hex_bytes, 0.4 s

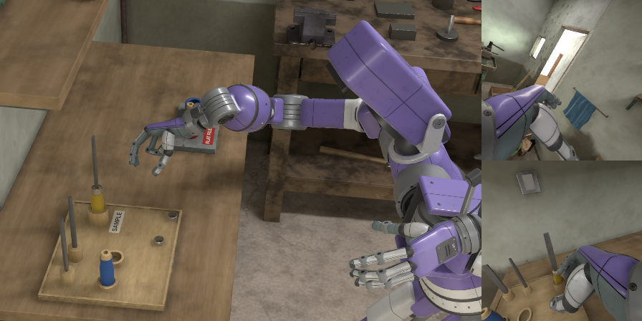R -151 1095 1367, -37 75 -55, -83 0 56, 47, tips 15 16 124, 24 78 125, 6 77 126, -10 40 66. L 261 835 863, -85 38 37, 43 7 90, 96, tips 15 12 123, 21 -106 124, 4 -106 125, -13 -107 122. Base. Camera 1291, 4 61 79, 100 -6 0

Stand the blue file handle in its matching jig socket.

B116BBB9096085767A832800800800800800800800800800800800800800800800800800800000800800800800800800800800800800800800800800800
